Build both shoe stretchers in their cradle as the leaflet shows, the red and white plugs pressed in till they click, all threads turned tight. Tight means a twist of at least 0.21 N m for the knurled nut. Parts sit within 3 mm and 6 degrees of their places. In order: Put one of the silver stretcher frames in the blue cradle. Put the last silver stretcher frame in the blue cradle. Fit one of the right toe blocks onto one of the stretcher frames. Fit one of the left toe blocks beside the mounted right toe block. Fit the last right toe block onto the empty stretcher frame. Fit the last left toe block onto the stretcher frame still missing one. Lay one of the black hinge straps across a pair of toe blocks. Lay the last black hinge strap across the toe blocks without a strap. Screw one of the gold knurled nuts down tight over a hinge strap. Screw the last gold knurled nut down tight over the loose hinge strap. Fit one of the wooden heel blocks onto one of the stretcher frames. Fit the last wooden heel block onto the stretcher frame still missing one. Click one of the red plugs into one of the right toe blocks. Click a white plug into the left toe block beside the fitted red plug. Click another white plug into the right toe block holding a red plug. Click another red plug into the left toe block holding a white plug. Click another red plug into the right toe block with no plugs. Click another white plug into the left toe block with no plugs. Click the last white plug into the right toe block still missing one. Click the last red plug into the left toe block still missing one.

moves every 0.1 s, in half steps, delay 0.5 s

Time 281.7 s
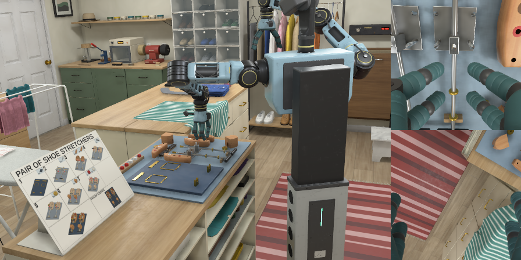C518 R586558755500600500400500491112t519434631i519566631m481566631r481434631e643530710 L501661711500600500538500592023t519520631i519480631m481480631r481520631e484570651

L503516504t500494500
Lt500494500i500505500m500505500r500494500
Lt500494500i500505500m500505500r500494500
Lt500494500i500505500m500505500r500494500
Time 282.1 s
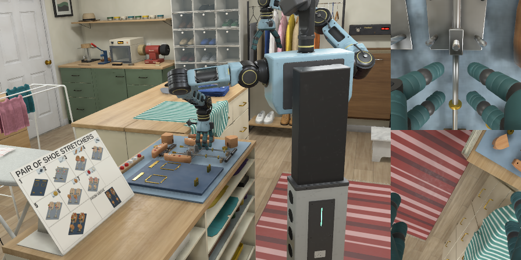C518 R586558755500600500400500491112t519434631i519566631m481566631r481434631e643530710 L503672709501600500539500592021t519518631i519481631m481481631r481519631e484578651

Lt500499500i500505500m500505500r500494500
Lt500498499i500501500m500501500r500498499
L504506503t500494497i500507497m500507497r500493497
L506504503t500489495i500513494m500513494r500487493
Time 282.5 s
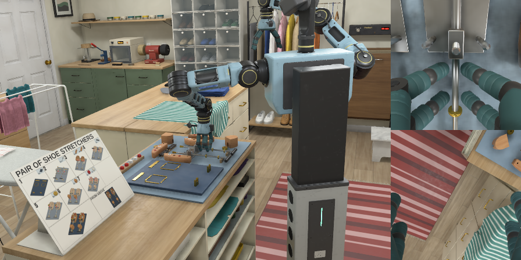C518 R586558755500600500400500491112t519434631i519566631m481566631r481434631e643530710 L503673709500600500539500592006t519510632i519488631m481488631r481511631e484579651

L506494503t500487494i500516492m500516492r500483491
L506480503r500484492
L505458505t500489495
L503438504
L494422497
L480418485
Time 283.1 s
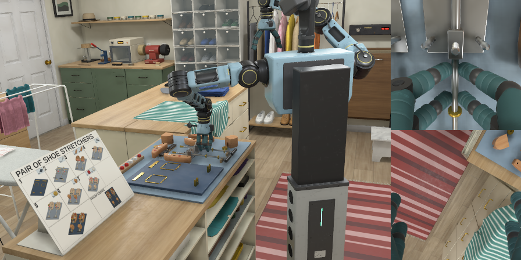C518 R586558755500600500400500491112t519434631i519566631m481566631r481434631e643530710 L503673709500600500539500592003t519508631i519489631m481489631r481509631e484579651

L451438457
L427464430
L410486401
L407496383
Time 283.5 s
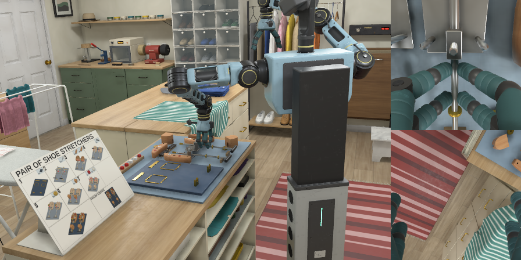C518 R586558755500600500400500491112t519434631i519566631m481566631r481434631e643530710 L503665709500600501539499592002t519508631i519489631m481490631r481508631e484571651

L413498367
L424498359
L441498353
L457500355
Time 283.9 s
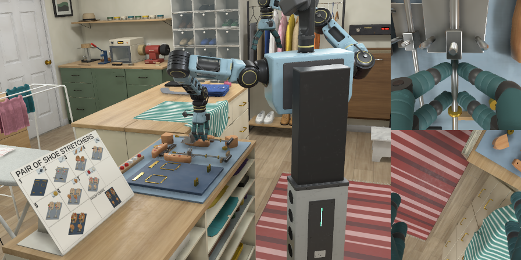C518 R586558755500600500400500491112t519434631i519566631m481566631r481434631e643530710 L494657700501600500539500592002t519508631i519489631m481490631r481508631e487551647

L475504382
L487508414
L498516451
L503522480
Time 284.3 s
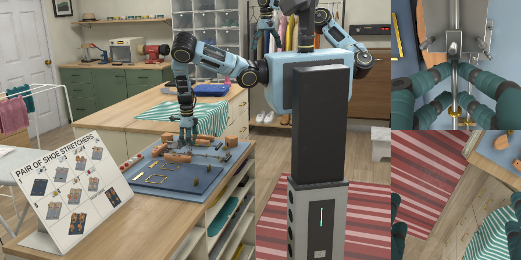C518 R586558755500600500400500491112t519434631i519566631m481566631r481434631e643530710 L480657678501600501539499592002t519508631i519489631m481490631r481508631e494538640

hold
L506512503
L505506505
hold
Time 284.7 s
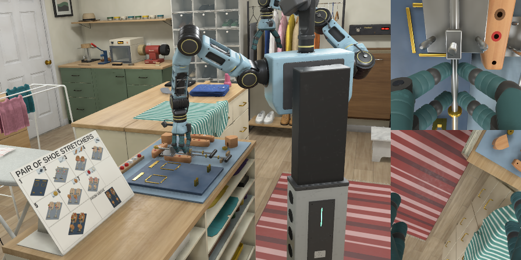C518 R586558755500600500400500491112t519434631i519566631m481566631r481434631e643531710 L477657662501600501539499592002t519508631i519489631m481490631r481508631e498534635

hold
hold
hold
hold
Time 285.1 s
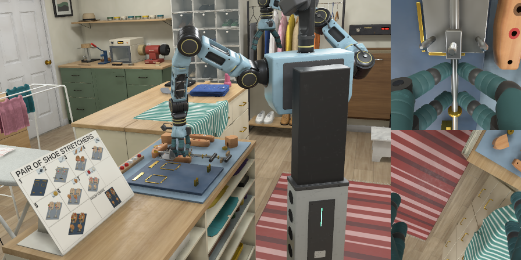C518 R586558755500600500400500491112t519434631i519566631m481566631r481434631e643531710 L477659660501600500539499592002t519508631i519489631m481490631r481508631e497535636

L503500504
hold
hold
hold
hold
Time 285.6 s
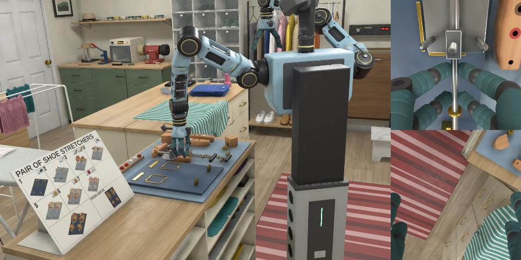C518 R586558755500600500400500491112t519434631i519566631m481566631r481434631e643531710 L477660660501600500539500592002t519508631i519489631m481490631r481508631e497535636

L508510499498500502500t500490496i500517492r500485493
L511518491496500503500
L516526484494500503500e488518498
L517528482492500503500e486522500
L516530488
L513530494
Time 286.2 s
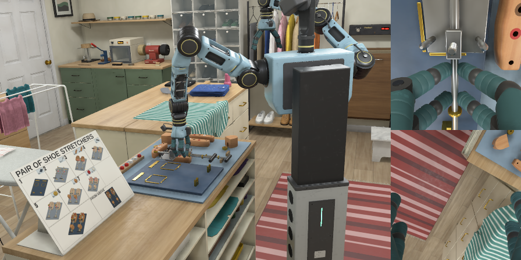C518 R586558755500600500400500491112t519434631i519566631m481566631r481434631e643531710 L477660660501600500539500592002t519508631i519489631m481490631r481508631e497535636

L512530502
L512530504
L511528506
L510524503
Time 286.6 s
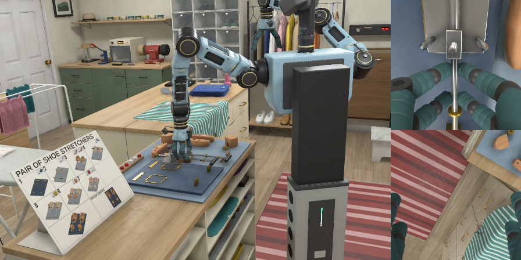C518 R586558755500600500400500491112t519434631i519566631m481566631r481434631e643530710 L478664657500600497539503592002t519508631i519489631m481490631r481508631e495537638

L510518503
hold
hold
hold
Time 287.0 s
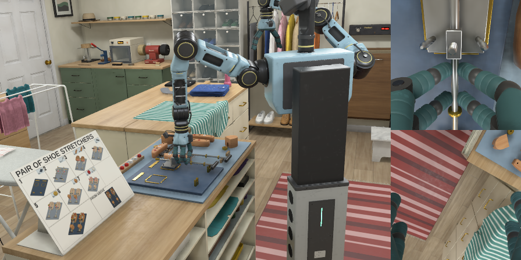C518 R586558755500600500400500491112t519434631i519566631m481566631r481434631e643530710 L478668656500600496539504592002t519508631i519489631m481490631r481508631e493540640

hold
Lt500492497i500513494m500512495r500489495
Lt500497499i500504498m500504498r500496498
Lt500501500i500499500m500499500r500501500
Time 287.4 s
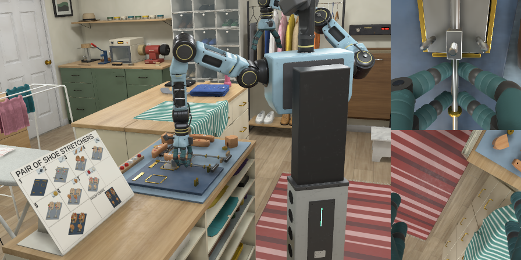C518 R586558755500600500400500491112t519434631i519566631m481566631r481434631e643530710 L478670656499600496539504592002t519508631i519489631m481490631r481508631e492542641

Lt500503500i500497500m500497500r500503500
Lt500505500i500495500m500495500r500505500
Lt500510500i500491500m500491500r500509500
Lt500508500i500495500m500495500r500507500
Lt500504499
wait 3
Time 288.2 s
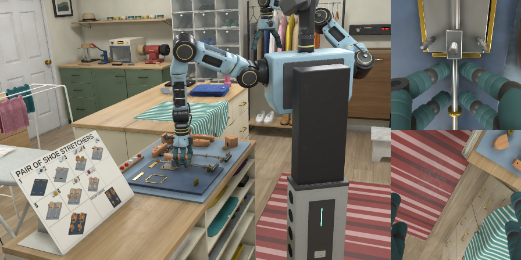C518 R586558755500600500400500491112t519434631i519566631m481566631r481434631e643530710 L478670656499600496539504592015t519515632i519484631m481484631r481514631e492541641

L509504505
L509500505
L509490505
L509476505
L507456505
L509444507t500501500i500499500m500499500r500501500
L515450520500500500500
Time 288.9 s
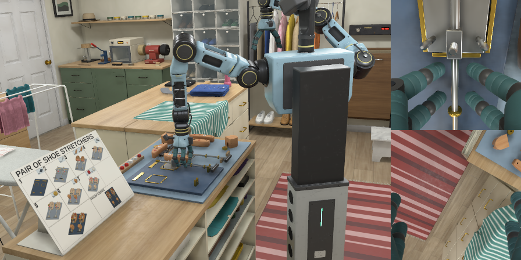C518 R586558755500600500400500491112t519434631i519566631m481566631r481434631e643530710 L478669656499600496539504592021t519519631i519481631m481481631r481519631e492541641

L527466542r500501500
L542484582502500498500r500501500
L554494622
L571500651504500499500
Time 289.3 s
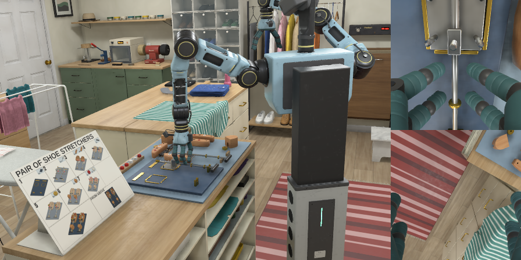C518 R586558755500600500400500491112t519434631i519566631m481566631r481434631e643530710 L478662657499600496539504592022t519519631i519481631m481481631r481519631e495536639

L580502656506498499500
L575504631
L562506595
L543514554
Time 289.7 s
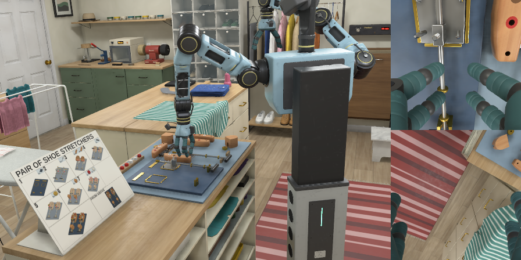C518 R586558755500600500400500491112t519434631i519566631m481566631r481434631e643530710 L482659666500600497539503592023t519520631i519480631m481480631r481520631e496534641

L525520527
L515520512
hold
hold
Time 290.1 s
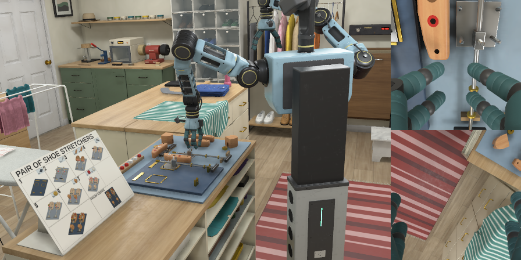C518 R586558755500600500400500491112t519434631i519566631m481566631r481434631e643530710 L492658687500600499539501592023t519520631i519480631m481480631r481520631e491542646

L506506503
hold
hold
hold
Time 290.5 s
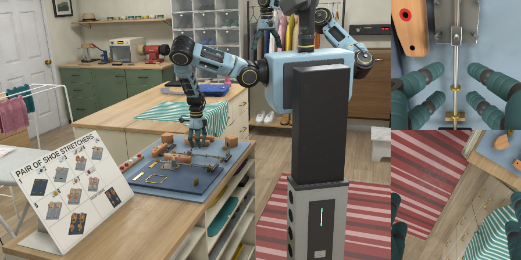C518 R586558755500600500400500491112t519434631i519566631m481566631r481434631e643530710 L495661690500600500538500592023t519520631i519480631m481480631r481520631e489546647

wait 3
L508526503
L508548503
L506566501
L506568503
L506556501
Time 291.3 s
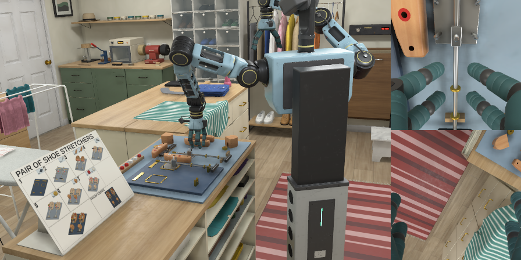C518 R586558755500600500400500491112t519434631i519566631m481566631r481434631e643530710 L495661690500600500538500592023t519520631i519480631m481480631r481520631e489546647

L506540503t500496500i500505500m500505500r500495500
L506524503
L506516503t500496500i500505500m500505500r500495500
Lt500496500i500505500m500505500r500495500
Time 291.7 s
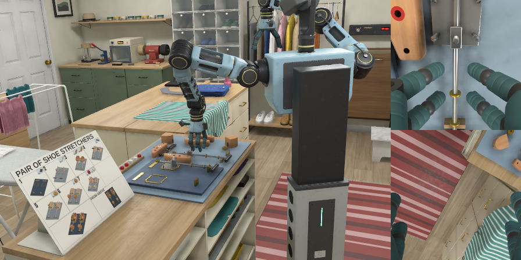C518 R586558755500600500400500491112t519434631i519566631m481566631r481434631e643530710 L495667690500600500538500592023t519520631i519480631m481480631r481520631e487553649

Lt500496500i500505500m500505500r500495500
Lt500496500i500505500m500505500r500495500
Lt500496500i500505500m500505500r500495500
Lt500496500i500505500m500501500r500495500
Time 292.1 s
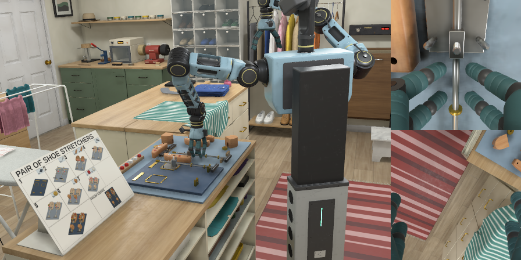C518 R586558755500600500400500491112t519434631i519566631m481566631r481434631e643530710 L495673690500600500539500592016t519516631i519484631m481484631r481516631e485557649

Lt500499500i500503499m500504499r500496499
Lt500495497i500509495m500510495r500491495
Lt500492496i500515492m500516492r500485492
Lt500491496i500517492m500517492r500484492
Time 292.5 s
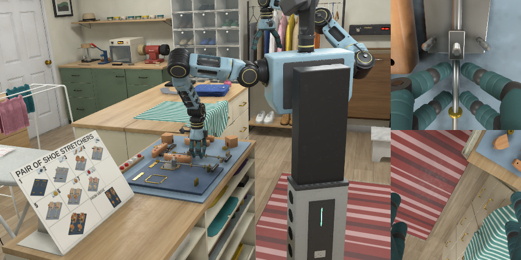C518 R586558755500600500400500491112t519434631i519566631m481566631r481434631e643530710 L495673690500600500538500592006t519512631i519489631m481489631r481511631e485558649

Lt500491496i500515492
Li500515493m500515493
hold
hold
L506492501
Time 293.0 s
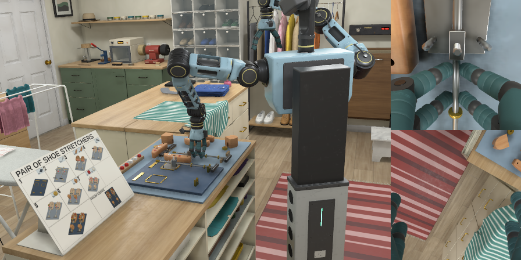C518 R586558755500600500400500491112t519434631i519566631m481566631r481434631e643530710 L495674690500600500538500592003t519510630i519491631m481491631r481509631e485558649

L508478501
L508458503
L506438501
L499412492
L485400474
L466420439
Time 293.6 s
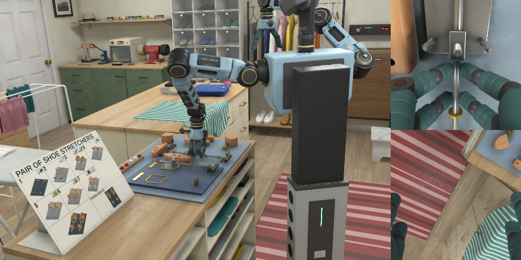C518 R586558755500600500400500491112t519434631i519566631m481566631r481434631e643530710 L495672690500600500539500592002t519510630i519491631m481491631r481509631e486556649

L450452407
L439480381
L437494367
L434498360
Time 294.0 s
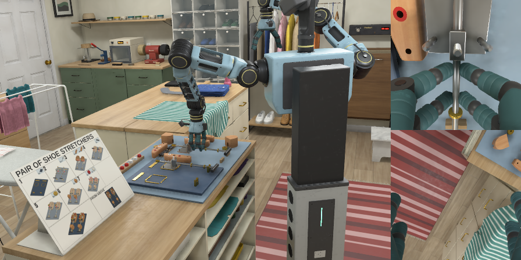C518 R586558755500600500400500491112t519434631i519566631m481566631r481434631e643530710 L494660688500600500539500592002t519510630i519491631m481491631r481509631e490544647

L432500360500498502500
L432500360
L432500362
L432500362
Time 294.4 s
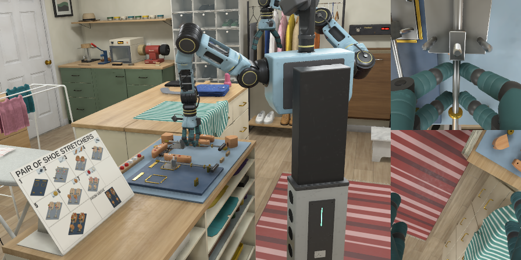C518 R586558755500600500400500491112t519434631i519566631m481566631r481434631e643530710 L485654672500600500539500592002t519510630i519491631m481491631r481509631e498532639

L435504366
L448518390
L464534421
L480538455
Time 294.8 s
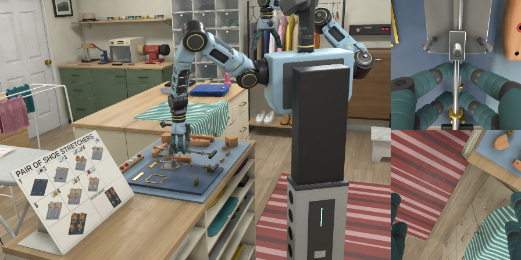C518 R586558755500600500400500491112t519434631i519566631m481566631r481434631e643530710 L472654647500600501538499593002t519510630i519491631m481491631r481509631e504531627

L492534483
L498522498
hold
hold
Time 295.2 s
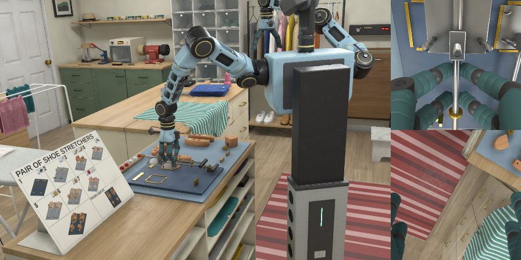C518 R586558754500600500400500491112t519434631i519566631m481566631r481434631e643530710 L464657629500600501538499593002t519510630i519491631m481491631r481509631e507536615

hold
hold
hold
hold
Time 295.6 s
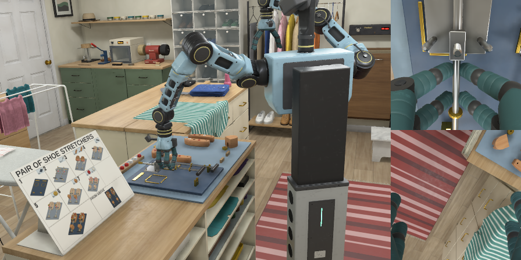C518 R586558755500600500400500491112t519434631i519566631m481566631r481434631e643530710 L463660628500600501538499593002t519510630i519491631m481491631r481509631e504540615

hold
L503496504
L501496504
L501496504
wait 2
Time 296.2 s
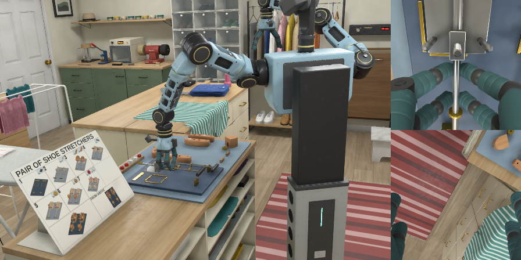C518 R586558755500600500400500491112t519434631i519566631m481566631r481434631e643530710 L463660628500600501538499592002t519510630i519491631m481491631r481509631e504540615

L506506497
L510514489498500500500
L512522483e495536477
L512524483498500500500e495538475
L510526487
L507526495
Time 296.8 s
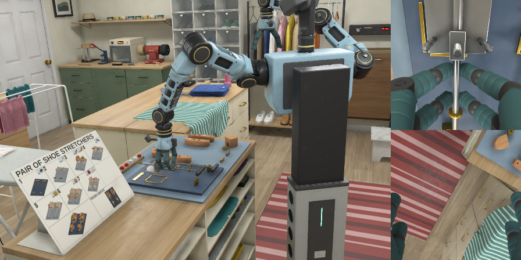C518 R586558755500600500400500491112t519434631i519566631m481566631r481434631e643530710 L463660627500600501538499593002t519510630i519491631m481491631r481509631e504540615

L504526501
L504524503
L503522504
L503518504
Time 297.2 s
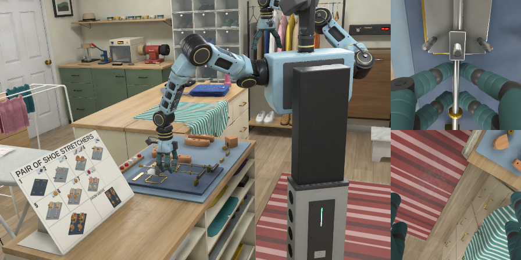C518 R586558755500600500400500491112t519434631i519566631m481566631r481434631e643530710 L464664625500600500538500593002t519510630i519491631m481491631r481509631e503542614

L503512504
hold
hold
hold
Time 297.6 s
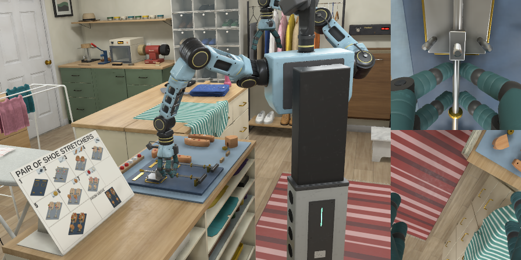C518 R586558755500600500400500491112t519434631i519566631m481566631r481434631e643530710 L464668624501600500538500593002t519510630i519491631m481491631r481509631e501545615

hold
L503500504t500496498i500507497m500508497r500492496
Lt500501500i500501500m500499500r500500501
L503498504t500502500i500498500m500498500r500502500
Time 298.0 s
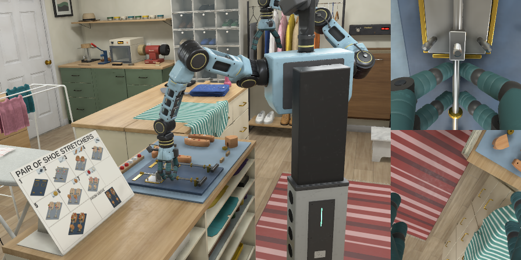C518 R586558755500600500400500491112t519434631i519566631m481566631r481434631e643530710 L464670624501600500538500593002t519510630i519491631m481491631r481509631e500546615

Lt500504500i500496500m500496500r500504500
Lt500507500i500492500m500492500r500508499
Li500492500
Li500495500
Lt500501501m500498500r500502500
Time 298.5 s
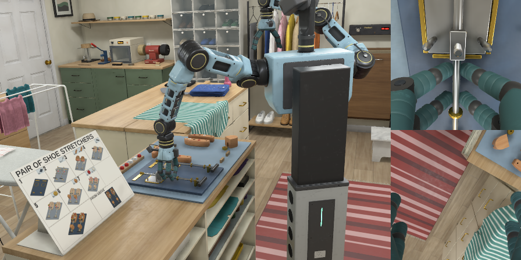C518 R586558755500600500400500491112t519434631i519566631m481566631r481434631e643530710 L464670624500600500538500593006t519512630i519489631m481489631r481512632e500546615

hold
L503498504
L503490504
L503480504
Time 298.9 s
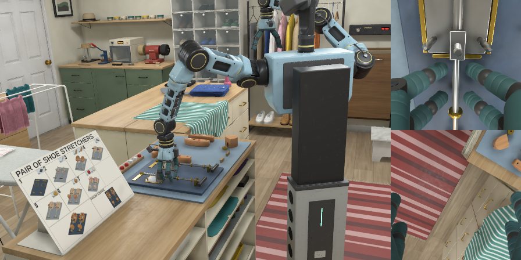C518 R586558755500600500400500491112t519434631i519566631m481566631r481434631e643530710 L464670624501600500538500593020t519518630i519482631m481482631r481518631e500546615

L503462504
L503444504
L506434513t500512500i500488500m500488500r500511500
L510434530i500487500m500487500r500512500
L522448565
L532468609r500505500
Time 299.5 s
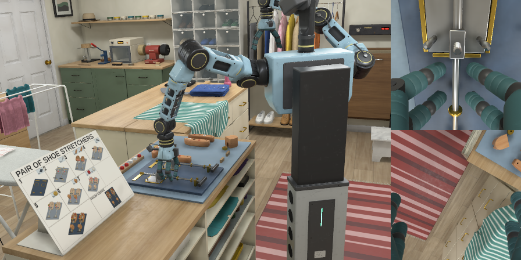C518 R586558755500600500400500491112t519434631i519566631m481566631r481434631e643530710 L464667624500600500538500593020t519519631i519482631m481482631r481519631e502544615

L543486645e471490555
L550496668t500501500e461500565
L553502677
L557502677
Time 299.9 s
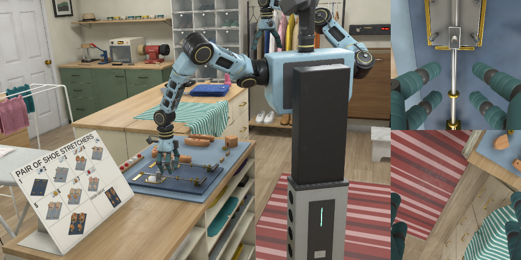C518 R586558755500600500400500491112t519434631i519566631m481566631r481434631e643530710 L465658627500600500538500593042t519530631i519471631m481471631r481529631e506537615

L557504677
L559504677
L559504679
L557504679
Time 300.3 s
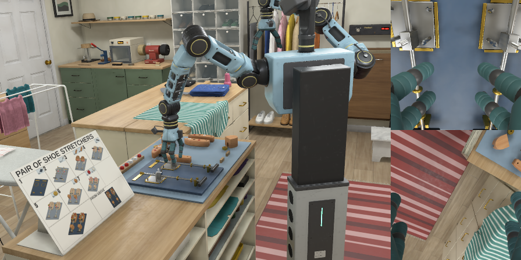C518 R586558755500600500400500491112t519434631i519566631m481566631r481434631e643530710 L470656647500600499538501592045t519531631i519469631m481469631r481530631e501533627

L557504679
L557504679
L559504679502502500500e454638540
L561506682e461684535
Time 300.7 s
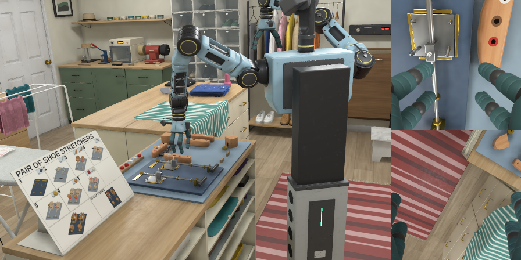C518 R586558755500600500400500491112t519434631i519566631m481566631r481434631e643530710 L479656677500600499538501592046t519531631i519469631m481469631r481531631e494537640

L557506681e484726544
L553506679502498500500e517734569
L553506677502498500500e549700601
L555510679
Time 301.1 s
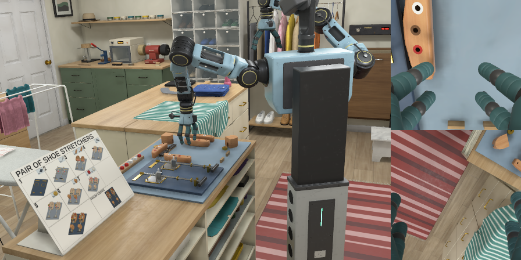C518 R586558755500600500400500491112t519434631i519566631m481566631r481434631e643530710 L486656704500600499538501592046t519531631i519469631m481469631r481531631e486554648

L553520660
L546534627
L531542585
L516544547
